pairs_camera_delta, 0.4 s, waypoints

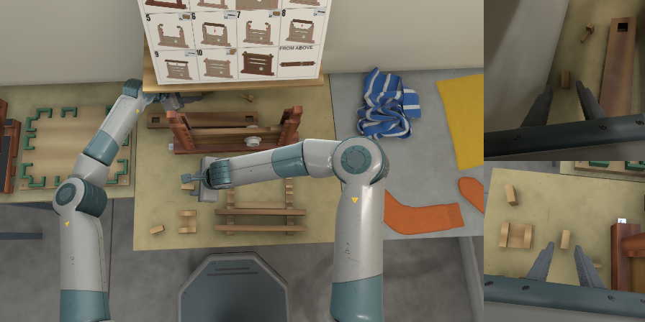R -156 82 1064, -43 19 88, 3 -97 23, 43. L -162 -251 1140, 52 -20 83, 37 93 -1, 49. Base. Camera 1110, 0 -23 -97

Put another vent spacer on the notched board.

R: position x=-18 y=+7 z=+36 rotation rx=-0.1 ry=+0.7 rz=+0.7 | L: position x=+0 y=+0 z=+0 | base forward=+0 left=+0 turn_left=+0.0
